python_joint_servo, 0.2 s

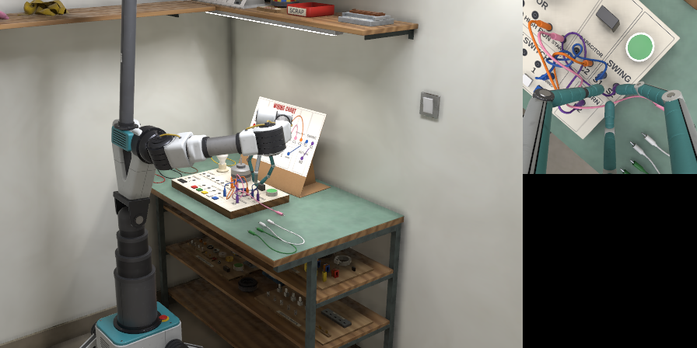R joints 116 55 -109 106 -73 75 -52, 500 -155 937, 1 21 -98, 17 -96 -20, 20, tips 0 -16 200, 14 9 200, -14 8 200. Torso joints 281. Base. Camera -1109 -2290 1935, 57 75 -34, 79 -61 0
arm.servo_j([2.016, 0.954, -1.902, 1.848, -1.266, 1.316, -0.912])
arm.gripper.move(0.020)
arm.move_thumb(0.000, -0.016, 0.200)
arm.move_index(0.014, 0.009, 0.200)
arm.move_middle(-0.014, 0.008, 0.200)
torso.move(0.281)
base.move(0.000, 0.000, 0.000)

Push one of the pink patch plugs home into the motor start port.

arm.servo_j([2.113, 0.817, -1.970, 1.842, -1.276, 1.359, -0.396])
arm.move_index(0.013, 0.009, 0.200)
arm.move_middle(-0.015, 0.008, 0.200)
torso.move(0.276)
